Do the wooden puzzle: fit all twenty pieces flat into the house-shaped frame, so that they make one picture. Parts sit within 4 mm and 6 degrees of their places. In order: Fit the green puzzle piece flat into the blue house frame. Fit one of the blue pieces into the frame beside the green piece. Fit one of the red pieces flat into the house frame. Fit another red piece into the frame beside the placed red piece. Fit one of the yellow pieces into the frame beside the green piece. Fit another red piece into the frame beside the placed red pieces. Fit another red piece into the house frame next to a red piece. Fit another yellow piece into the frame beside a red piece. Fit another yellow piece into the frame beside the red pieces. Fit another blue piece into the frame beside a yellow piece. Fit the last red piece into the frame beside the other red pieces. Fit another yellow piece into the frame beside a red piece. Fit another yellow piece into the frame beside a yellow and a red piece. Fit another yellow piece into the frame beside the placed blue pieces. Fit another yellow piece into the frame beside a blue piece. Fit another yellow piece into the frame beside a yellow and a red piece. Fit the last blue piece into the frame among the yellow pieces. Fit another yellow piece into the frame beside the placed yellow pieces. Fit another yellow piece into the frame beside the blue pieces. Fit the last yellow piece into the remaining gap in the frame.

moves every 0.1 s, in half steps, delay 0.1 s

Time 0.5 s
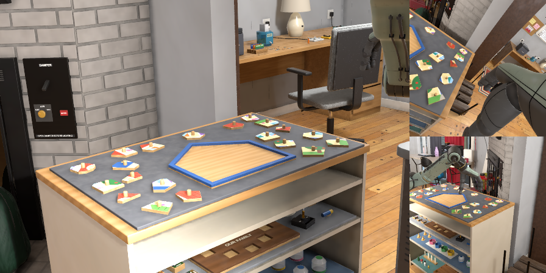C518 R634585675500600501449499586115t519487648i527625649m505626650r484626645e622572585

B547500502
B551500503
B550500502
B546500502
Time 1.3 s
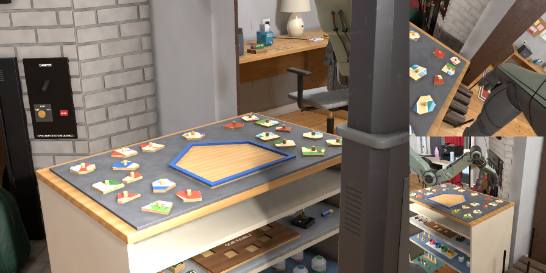C518 R613586709500600500448501585115t519487648i527625649m505626650r484626645e602572617

hold
hold
hold
hold
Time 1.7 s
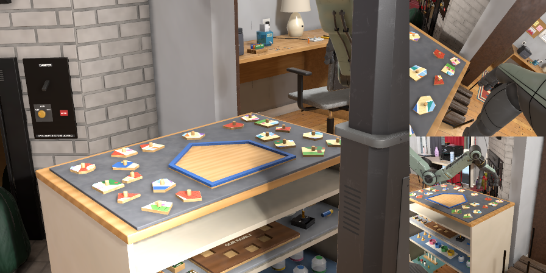C518 R614585707500600500448500585115t519487648i527625649m505626650r484626645e601572618

hold
hold
hold
hold
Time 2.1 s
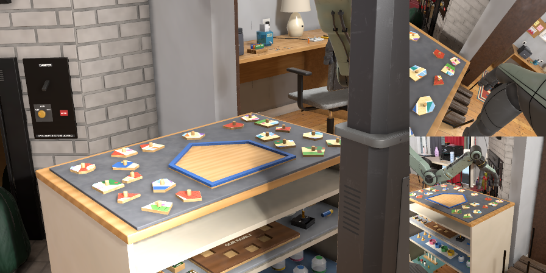C518 R613586708500600500448500585115t519487648i527625649m505626650r484626645e601572618

Ri501500500r500490501
Ri502500500m502500500r500456495
Ri503500500r502427464
Rm503500500r503438441
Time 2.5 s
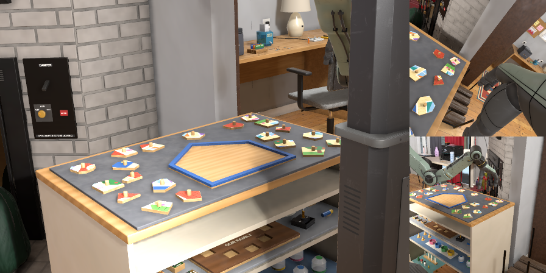C518 R613586708500600500448500585115t519487648i529625649m506626650r484596644e601572618

Rr503470447
Rm501500500r501494472
Rr500500489
Rr500500494
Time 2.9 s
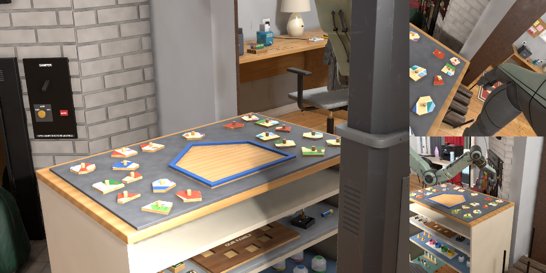C518 R613586708500600500448500585115t519487647i530625649m508626650r486548585e601572618

R495506494t500503501i500494501m500497500
R488514483500498500500t500507501i500491501m500493500
R479528468t500510501i500489500m500490500
R468540453500496500500t500510500i500490500m500489500
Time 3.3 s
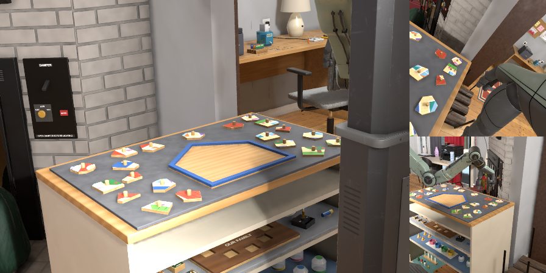C518 R612588706500600500447500585108t520492649i530617650m508621650r487548580e600574617

R461550441t500510500i500490500m500489500
R456556434500496500500t500510500i500490500m500489500
R455562433498494501500t500511500i500489500m500489500
R455562433498494501500t500511500i500489500m500489500
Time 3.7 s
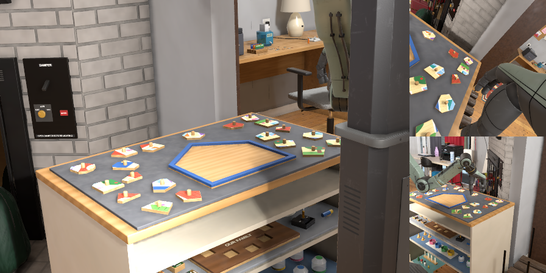C518 R603599692500600501445500583081t520505649i530604650m508607650r487548580e594586605

R454562431498494501500t500511500i500489500m500489500
R452562432498494501500t500510500i500489500m500489500
R458564440t500510500i500489500m500489500
R468568453500496500500t500509500i500489500m500489500
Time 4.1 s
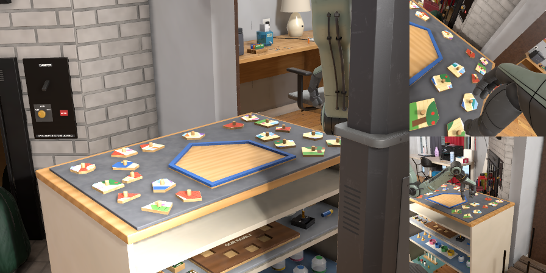C518 R593613677500600500441500581054t520518649i530590650m508593650r487548580e585597589

R477572462t500509500i500495500m500489500
R479574468498498501500t500510500i500495500m500495500
R474560461498496501500t500509500i500496500m500495500
R467532451500496500500t500501499m500498499r500500499
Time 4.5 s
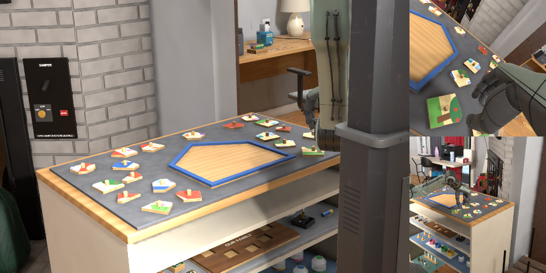C518 R587629668500600500440500580033t520530649i530581650m508582650r487548580e579603575

R468516453500496500500t500500499i500497499m500496499r500500497
R476514465t500502500i500499500m500498500r500501500
R487512480t500503500i500499500m500500501r500501500
Rt500502500m500501500r500500499
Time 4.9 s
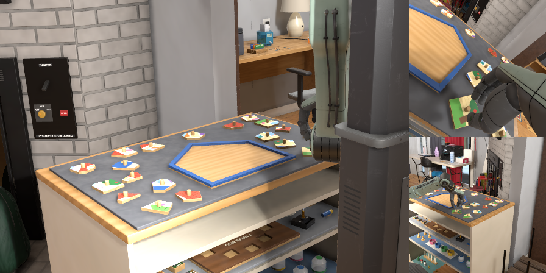C518 R581633659500600500438500578027t520532648i530578650m508578649r487549579e574605565

Ri501500500m500500501r500499501
Rm500499500
Rt500501500i500499500m500498500r500500499
R500506500i500501500m500500499r500500501
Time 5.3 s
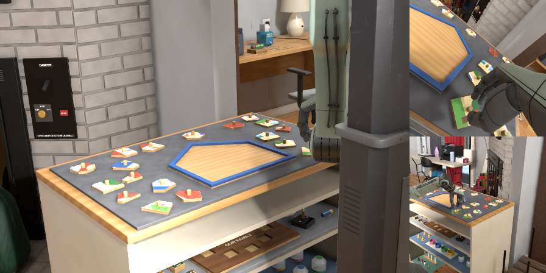C518 R581634659500600500438500578025t520533648i531578650m508578650r487548579e573605564

R499520503
R499526503i500501500m500501500r500500501
R501524502
R500520500
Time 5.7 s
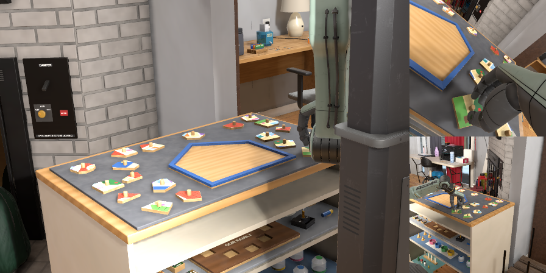C518 R581638659500600500438500578025t520534648i531578650m508578649r487548580e573605563

R500516500
R500510500
hold
hold
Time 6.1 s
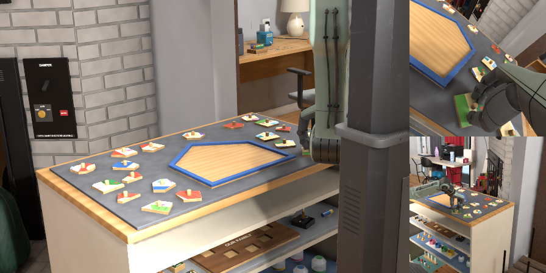C518 R581641660500600500438500578025t520534648i531578650m508579650r486548580e573605562

R499500498t500502500i500497500m500497500
Rt500504500i500495500m500495500
R500498500i500495500
Rt499503500i500495500m500495500
Rt499503500i500495500m500495500
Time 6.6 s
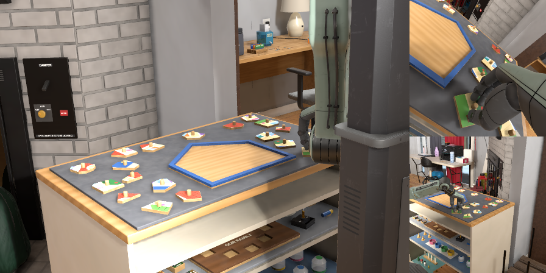C518 R581640659500600500438500578017t520538648i531573650m508574650r486548580e573605562

Ri500495500m500495500
Rt500503501i500494500m500495500
Rt500503501i500494500m500495500
Rt500504500i500494500m500495500
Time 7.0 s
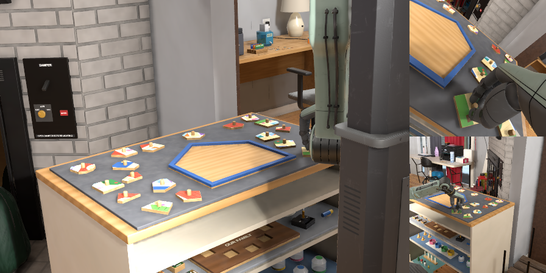C518 R581640659500600500438500578008t519541649i531567650m508568650r486548580e573605562

Rt500506500m500495500
R500496500t500504499i499498499m500499499
R500492500r500500498
R500484500r500501497
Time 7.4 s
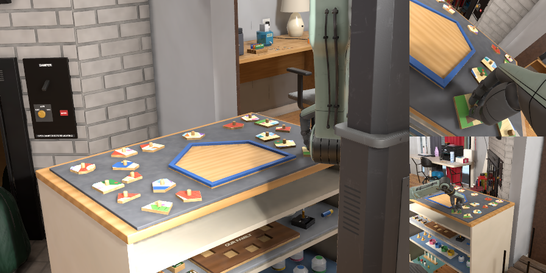C518 R581640659500600500438500578003t519543649i531564650m508565650r486548580e573605562

R497476499
R486472493500496500500r500500498
R471472484500492500500
R451476474500486500500
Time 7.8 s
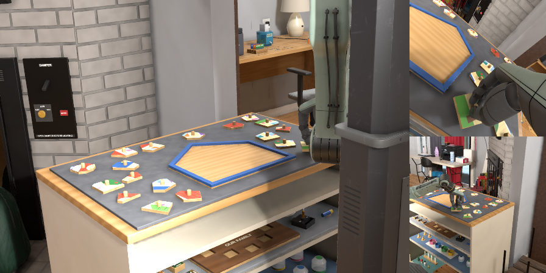C518 R579634658500600500436500577003t519543649i531565650m508566650r486549576e573605563

R434480464501482502500
R422486458501478502500
R417492456500476500500
R416496454498476501500
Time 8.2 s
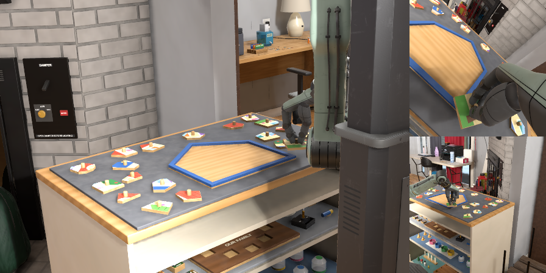C518 R564631650500600501426500567003t519543649i531565650m508566650r486549576e570606557

R415500452499478503500
R413500453499478503500
R413500453498476501500
R414500455499476503500
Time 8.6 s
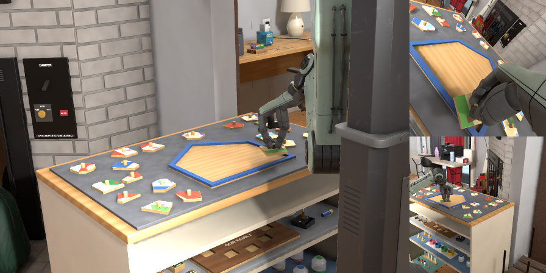C518 R545630640501600500415500553003t519543649i531565650m508566650r486549576e568606549

R414502455499476503500
R416500454499476503500
R415500452501476502500
R414500455501478502500
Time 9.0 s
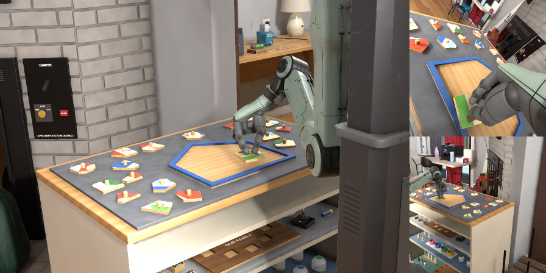C518 R526630629501600500407501536003t519543649i531565650m508566650r486549576e568606545

R414500455499478503500
R423504460499478503500
R434508466499482503500
R452512475499488503500
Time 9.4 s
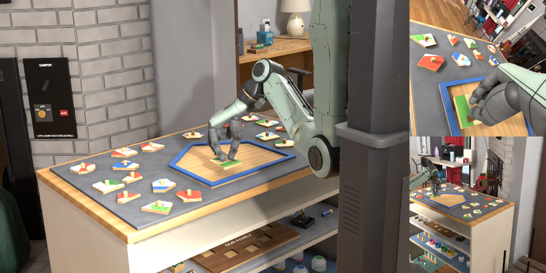C518 R509631619501600501402501521003t519543649i531565650m508566650r486549576e570606545

R467518484499492503500
R481522491499494503500
R489520496
R495512498
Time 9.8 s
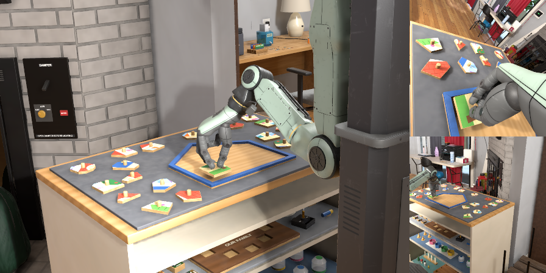C518 R502635616500600500401500515003t519543649i531565650m508566650r486549576e570606545

hold
hold
hold
R500504500
R497506499500502500500
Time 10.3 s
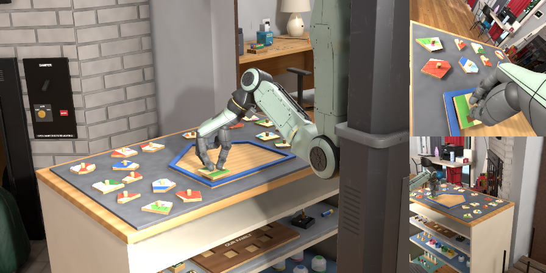C518 R502636616500600500401500515003t519543649i531565650m508566650r486549576e571606544

R497508499
R497510499500502500500
R499508498
R500506496
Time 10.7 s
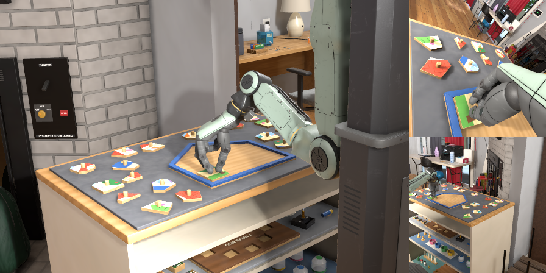C518 R501638616500600500401500516003t519543649i531565650m508566650r486549576e571606544

R501504497
R500504500
hold
hold
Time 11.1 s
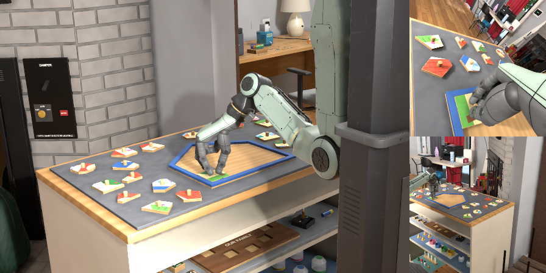C518 R501639615500600500401500516003t519543649i531565650m508566650r486549576e571606543

hold
Rt501501500i500499500m500499500
Rt500499500i500499500m500500501
Ri500501500m500501500
Rt500499500
Rt500499500i500502500m500502500
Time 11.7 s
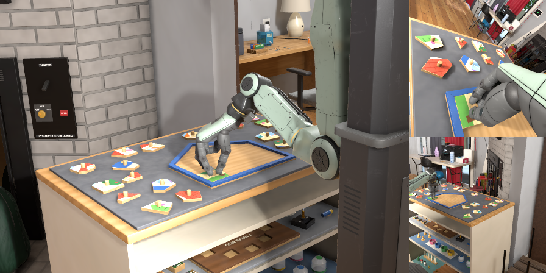C518 R501639615500600500401500516005t519542649i531566650m508567650r486549576e571606543

Rt500499500i500502500m500502500
Rt500495500i500505500m500506500
Rt500497500i500507500r500500502
Ri500505500r500500503
Rt501501500r500500503
hold
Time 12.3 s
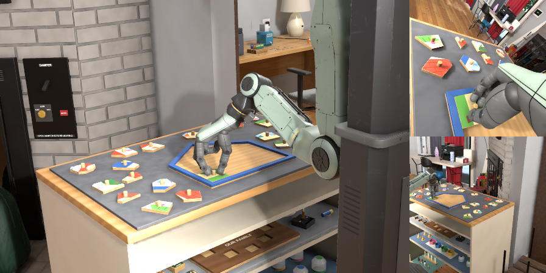C518 R501639615500600500401500516015t519538649i531573650m508573650r486549578e571606543

Rr500500501
R500496500
R500490500
R500482500
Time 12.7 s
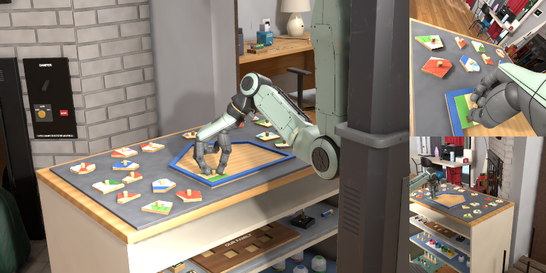C518 R501638615500600500401500516014t520539649i531573650m508573650r486549579e571606543

R500474500
R491474500t500498500i500502500m500502500
R474478496
R452484495
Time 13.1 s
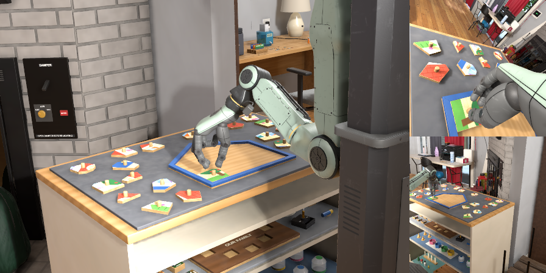C518 R500633615500600500401500516016t520539649i531574650m508574650r486549579e570606545

R430488494500498500500
R412492493
R400494492
R396496492
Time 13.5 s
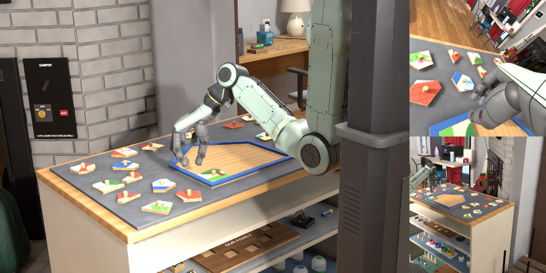C518 R483631614501600500401501515018t519537649i531575650m508575650r486549579e566606552

R395498490501498502500
R395500490
R395500490
R393504491
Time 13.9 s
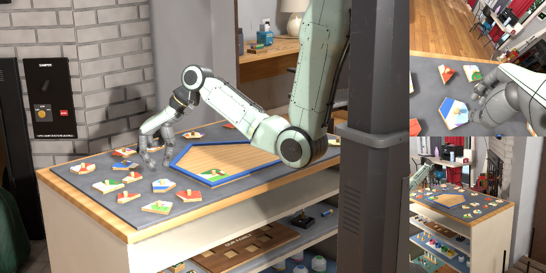C518 R460631611501600500401501514018t519537649i531575650m508575650r486549579e554605561

R394510493501498502500
R400514492
R406512491
R425512494
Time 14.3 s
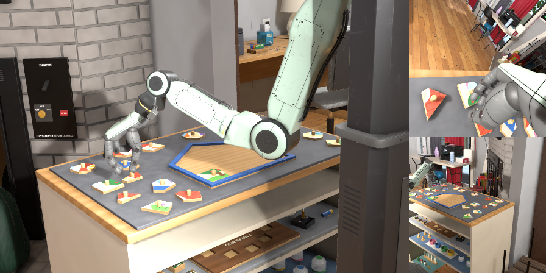C518 R437633609501600500401501513018t519537649i531575650m508575650r486549579e539601567

R448514497
R471512498
R489506500
hold
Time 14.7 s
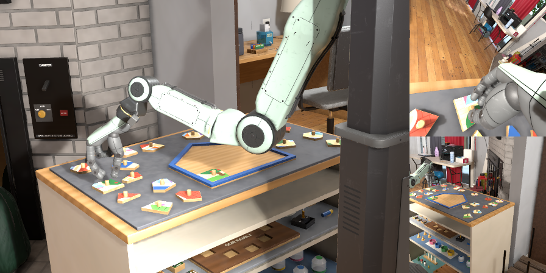C518 R427635608501600500401501513018t519537649i531575650m508575650r486549579e531598569

hold
hold
R500512500
R501522502498498501500t500503500i500497500m500498500
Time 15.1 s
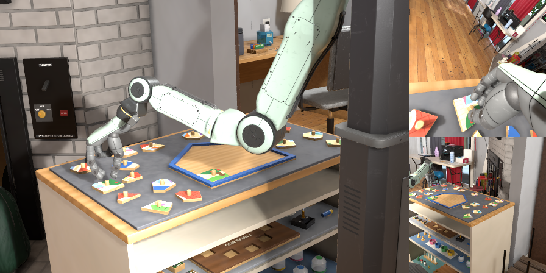C518 R427636608500600501401500513018t519537649i531575650m508575650r486549579e531598569

R501522502t500507500i500494500m500495500
R501516502500500500500i500494500m500495500
R502510499t500506500i500493500m500494500
Rt500506500i500493500m500494500
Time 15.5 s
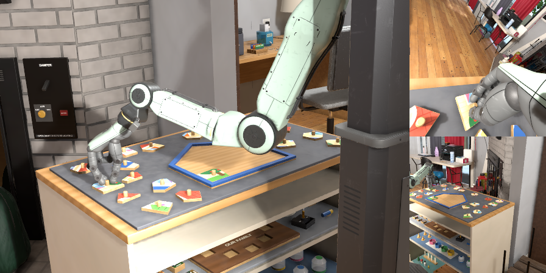C518 R427640608500600500401500513007t520544649i531569651m508570650r486549579e532598569

R500500500t500505500i500493500m500494500
Rt500503499i499498499m500499499
R500502500r500500498
Rr500500497
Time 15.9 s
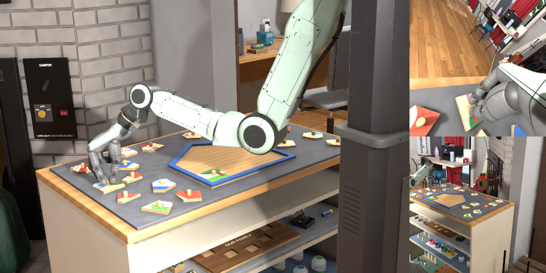C518 R427640608500600500401500513002t519545650i531565651m509568651r486549579e532598569

R500496500
R500490500
R500482500
R503476501
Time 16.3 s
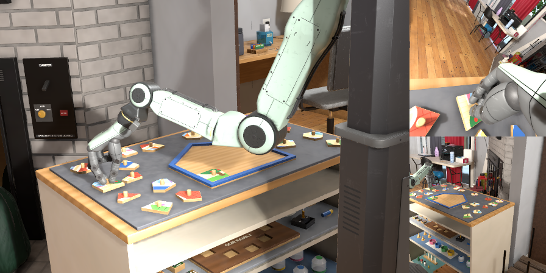C518 R427639608500600500401500513003t519545649i531566650m508568650r486549577e532598569

R508472503500506500500
R516472506500514500500
R528476509500522500500r500501499
R538480512500528500500
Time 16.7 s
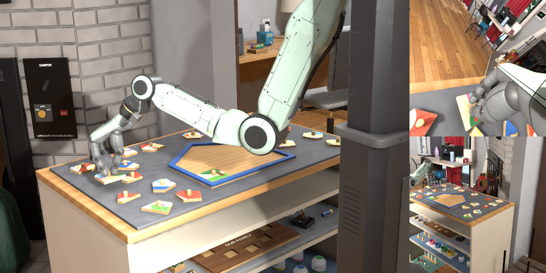C518 R429633609500600500402500520003t519545649i531566650m508568650r486549577e533598569

R546486515500532500500
R549494516499536498500
R549498516499538498500
R549500516502538499500
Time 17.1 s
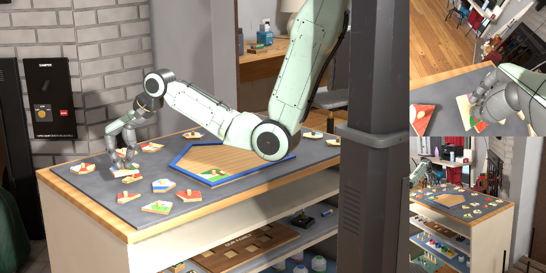C518 R439630613499600499410500545003t519545649i531566650m508568650r486550576e539601565

R551502517502538499500
R551502517499538498500
R549500516499536498500
R549500516501536497500
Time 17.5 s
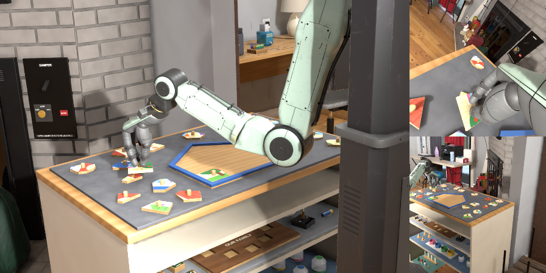C518 R451631616499600499427500569003t519545649i531566650m508568650r486550576e546603561

R549500516502538499500
R550502515500538500500
R549500516499536498500
R549500517501538497500
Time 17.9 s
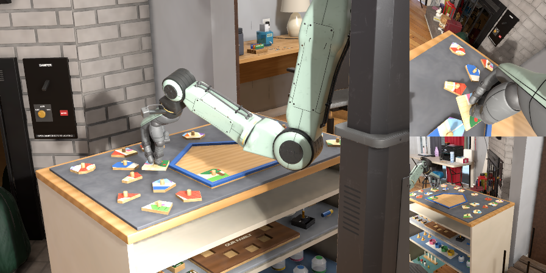C518 R462631620499600499450500587003t519545649i531566650m508568650r486550576e552605558

R549500517501538497500
R550502515499536498500
R550500515499536498500
R549500517501538497500
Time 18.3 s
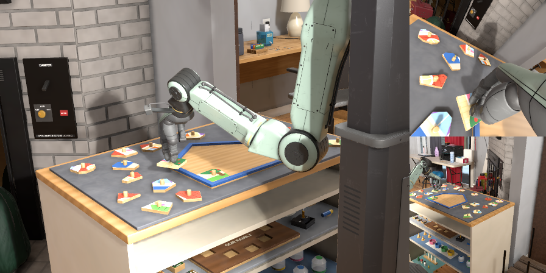C518 R473631624499600499477500597003t519545649i531566651m508568650r486550576e555605557

R549500517501538497500
R547502516500536500500
R543504514500534500500
R538506512499528498500
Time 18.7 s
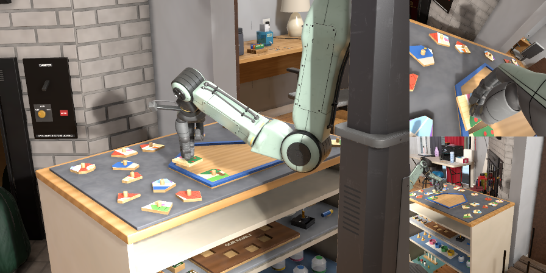C518 R484631627499600500505500600003t519545649i531566651m508568650r486550576e556605556

R528512509499520498500
R518518507501514497500
R511522504501510497500
R504520500
